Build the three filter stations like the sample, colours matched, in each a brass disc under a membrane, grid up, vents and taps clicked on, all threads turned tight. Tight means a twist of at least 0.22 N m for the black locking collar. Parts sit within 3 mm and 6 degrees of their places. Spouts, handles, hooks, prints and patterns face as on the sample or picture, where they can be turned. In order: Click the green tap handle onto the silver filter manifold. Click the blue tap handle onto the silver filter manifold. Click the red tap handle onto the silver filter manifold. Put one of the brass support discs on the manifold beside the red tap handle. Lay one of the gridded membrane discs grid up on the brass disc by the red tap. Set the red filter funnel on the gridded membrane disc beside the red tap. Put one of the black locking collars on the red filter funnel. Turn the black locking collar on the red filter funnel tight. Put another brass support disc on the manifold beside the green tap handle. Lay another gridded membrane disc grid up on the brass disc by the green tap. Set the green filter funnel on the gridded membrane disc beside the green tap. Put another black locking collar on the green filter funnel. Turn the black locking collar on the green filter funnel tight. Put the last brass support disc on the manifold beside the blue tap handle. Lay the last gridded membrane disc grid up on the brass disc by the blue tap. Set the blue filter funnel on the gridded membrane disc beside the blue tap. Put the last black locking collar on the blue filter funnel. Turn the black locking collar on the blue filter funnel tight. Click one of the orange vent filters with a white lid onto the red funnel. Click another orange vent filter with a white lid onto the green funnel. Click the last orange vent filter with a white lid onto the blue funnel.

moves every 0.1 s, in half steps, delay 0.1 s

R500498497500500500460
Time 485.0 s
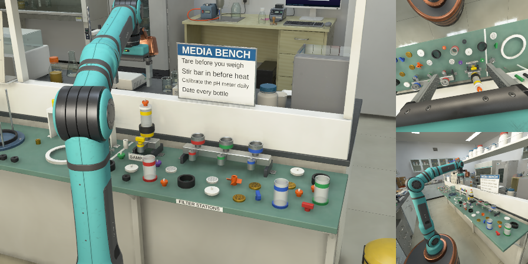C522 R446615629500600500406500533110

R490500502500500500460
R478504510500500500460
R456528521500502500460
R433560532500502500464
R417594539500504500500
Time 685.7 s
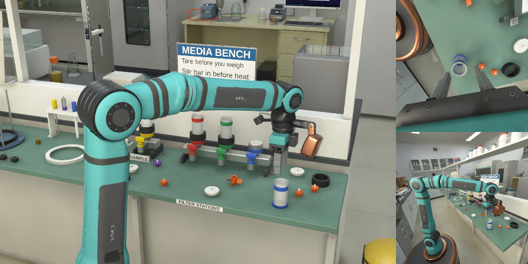C522 R563670579500600501544500590054

hold
R497498497
hold
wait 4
R498524499
R500548500
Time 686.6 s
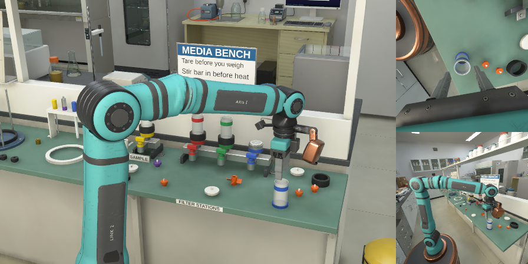C522 R564672577500600500545500589054

R500558500
R499548502
R496532499
R496522499
R497518497
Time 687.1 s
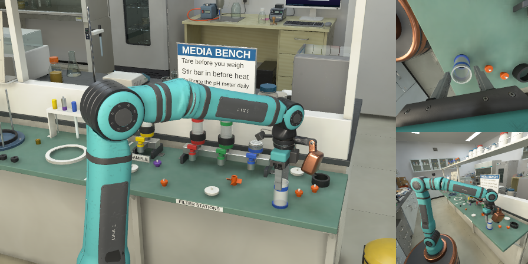C522 R564682578500600500545500589054

R498516499
hold
hold
hold
hold
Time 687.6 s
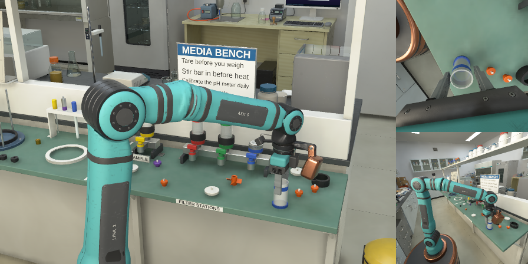C522 R564685578500600500545500589054

R498498499500500500486
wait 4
R498496499500500500496
hold
hold
R496466499
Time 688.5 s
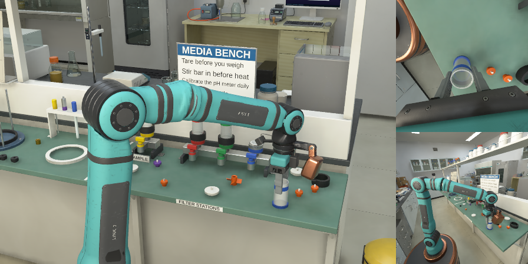C522 R564685578500600500545500589043

R496430499
R496388502
R496370507
R491372532500494500500
R485388564500490500500
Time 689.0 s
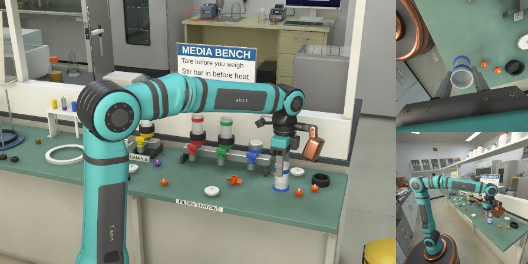C522 R564668578500600500545500589043

R477412601500482500500
R470432627500480500500
R467448643502476501500
R467460650502476501500
R465466655502476501500
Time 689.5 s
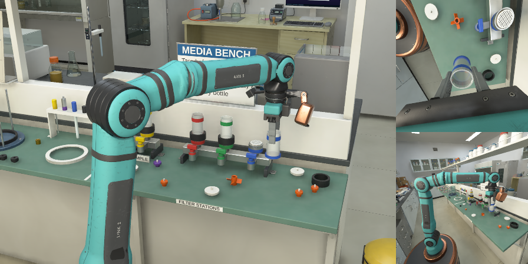C522 R559652601500600499533501594043

R465472655502478501500
R465482649502480501500
R467494637503482500500
R474516604
R483530567501492498500
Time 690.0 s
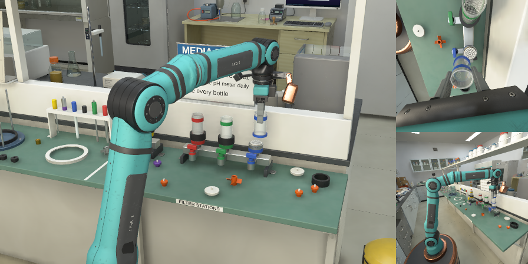C522 R552648632500600500518500598043

R491526529
hold
hold
R498498499
hold
hold
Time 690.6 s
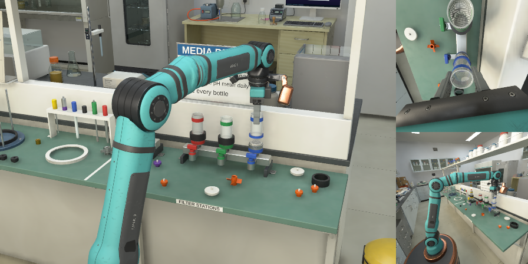C522 R551652638500600500516500599043

hold
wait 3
R497512497
R496524499
R496530499
R496526499
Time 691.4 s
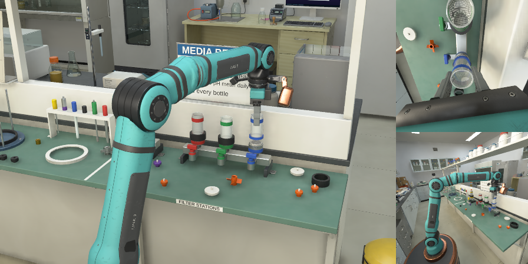C522 R551654638501600500516500599043

R497520497
R497516497
R497510497
hold
R498500499
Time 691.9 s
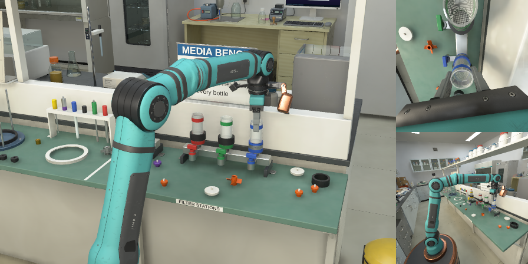C522 R551659638500600500516500599043

hold
hold
R498500499500500500511
hold
hold
hold
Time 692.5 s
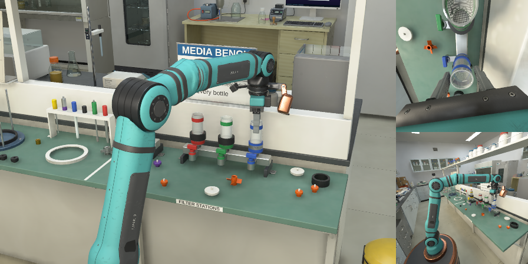C522 R551660638500600500516500599054

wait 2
R497460500500500500515
R498424499
R503390497
R512390492500498500500
R537430479500496500500
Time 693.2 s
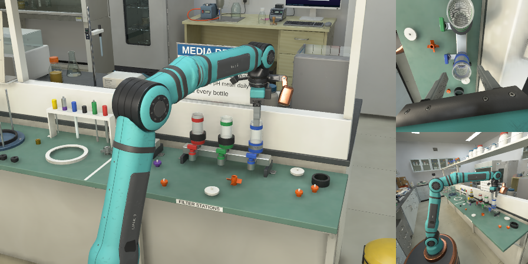C522 R551650638500600500516500599069

R564482465500492500500
R593538450500490500500
R612572440500488500500
R621590435500488500500
R622596434500486500500
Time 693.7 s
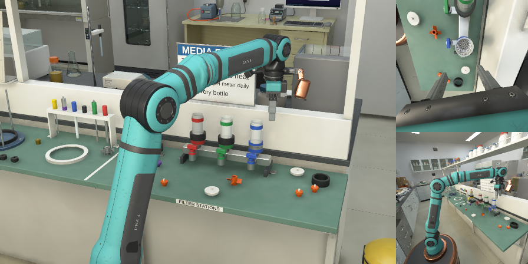C522 R565647631500600500510500599069

R621596435500486500500
R621600435500486497500
R617602437500486497500
R610602442500486497500
R584590454498488499500
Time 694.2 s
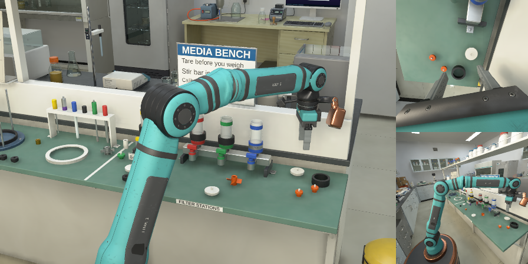C522 R591668618500600500500500600069

R556574469
R527544484
hold
R501502498501500498500
hold
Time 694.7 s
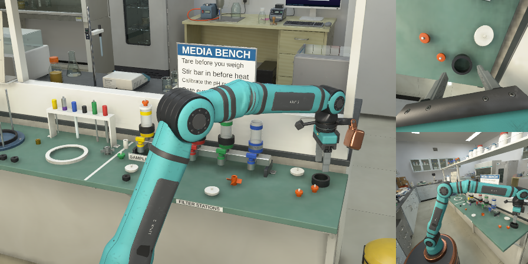C522 R604683612500600499495500600069

hold
hold
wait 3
R498522499
R500546497
R500556497
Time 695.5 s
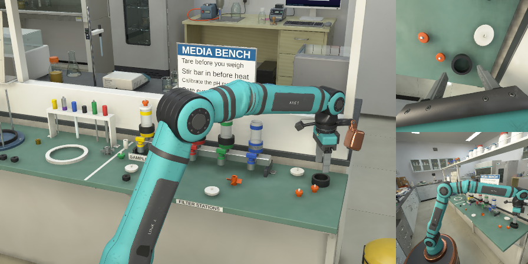C522 R604685612500600500495500600069

R500548497
R497530497
R496522499
R497516500
R497514500
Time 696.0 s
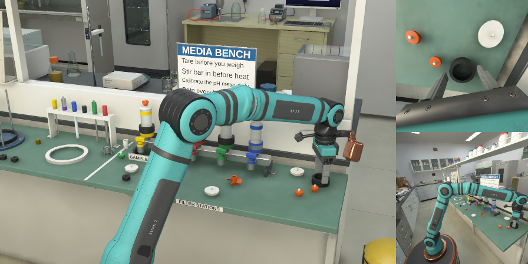C522 R604694611500600500495500600069

hold
hold
hold
hold
R498498499500500500460
R498498499500500500460
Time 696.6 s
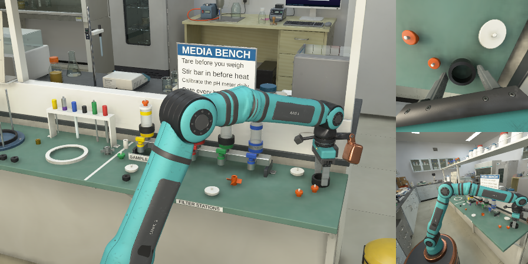C522 R604696612500600500495500600069

R498498499500500500460
R498496499500500500490
R498496499500500500490
R498496499500500500490
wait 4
R497462497
R496424499
R494380500
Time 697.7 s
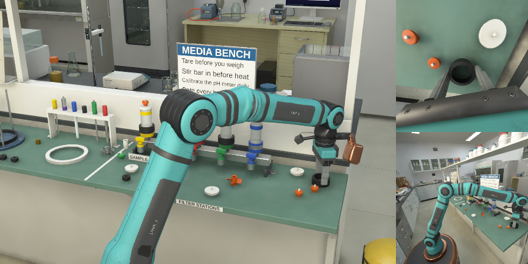C522 R604695612500600500495500600059

R488356505
R466350515500496500500
R438354529500494500500
R408370543500492500500
R391384554500492500500
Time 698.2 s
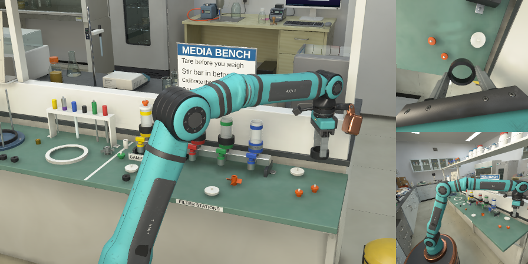C522 R599668614500600500494500600059

R378396559500490500500
R373404563500488500500
R369410564502488501500
R369416564502488501500
R369430564502488501500
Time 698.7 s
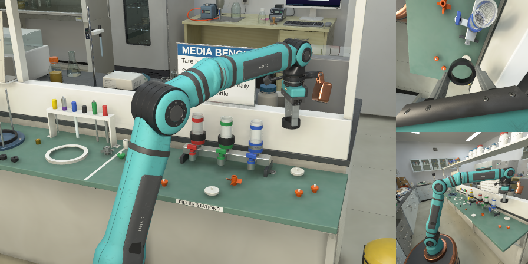C522 R575646626501600500486500599059

R376450560500488500500
R402484548500490500500
R434512531
R469522515500496503500
hold
